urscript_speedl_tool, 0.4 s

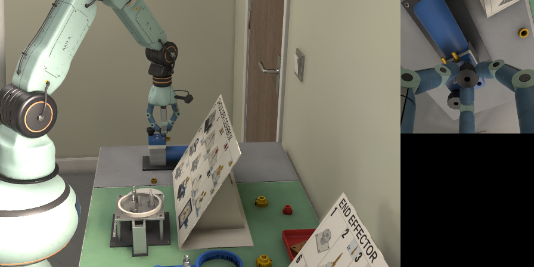R -115 744 1740, 0 100 0, -80 0 -59, 22, tips 0 -19 146, 17 9 146, -16 9 146. Base. Camera 878, 0 40 92, 100 0 0

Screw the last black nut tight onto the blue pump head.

speedl(in_tool([0.000, 0.001, 0.017, 0.00, 0.00, 0.00]), a=5)
rq_move(243)
set_thumb([0.000, 0.000, 0.000])
set_index([0.000, 0.000, 0.000])
set_middle([0.000, 0.000, 0.000])
set_base([0.000, 0.000, 0.000])
